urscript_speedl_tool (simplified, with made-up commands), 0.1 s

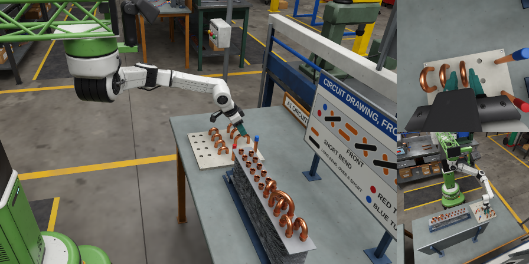R 216 779 1209, 48 87 12, 23 0 -97, 29. Base. Camera 856, 1 55 84, 100 -2 0

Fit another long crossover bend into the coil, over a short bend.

speedl(in_tool([-0.017, 0.000, 0.063, 0.00, 0.00, 0.00]), a=5)
rq_move(176)
set_base([0.000, 0.000, 0.00])
